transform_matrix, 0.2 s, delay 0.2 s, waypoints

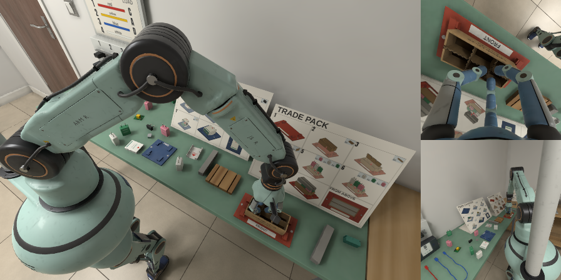R 274 -507 898, -1 -5 -100, -1 100 -5, 17, tips 0 -17 147, 14 8 147, -14 8 147. Base. Camera -69 -494 1537, 59 34 -73, 52 -86 2
matrix: -1.000 -0.008 -0.010 0.274 -0.008 0.999 -0.047 -0.507 0.010 -0.047 -0.999 0.898; gripper: 0.017; thumb: 0.000 -0.017 0.147; index: 0.014 0.008 0.147; middle: -0.014 0.008 0.147
base: 0.000 0.000 0.000

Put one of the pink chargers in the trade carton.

matrix: -1.000 -0.011 -0.011 0.275 -0.010 0.998 -0.054 -0.495 0.011 -0.054 -0.998 0.924; index: 0.014 0.008 0.146
base: -0.001 0.000 0.000
